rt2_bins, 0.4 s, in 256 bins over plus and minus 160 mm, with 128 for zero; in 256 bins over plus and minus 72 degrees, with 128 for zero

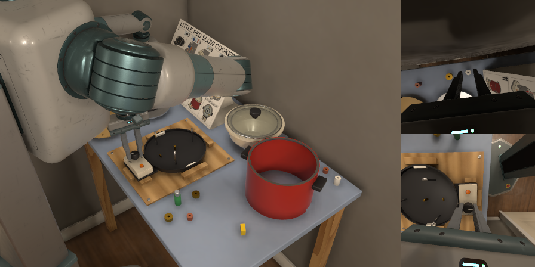R 340 87 70, 1 -2 -100, -88 48 -2, 29. L 746 415 62, 4 13 -99, 95 -33 0, 33. Base. Camera -306 -674 961, 62 46 -64, 58 -81 -2

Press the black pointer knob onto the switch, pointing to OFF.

0 128 125 128 128 128 129 255 128 128 128 128 128 128 188 128 128 128
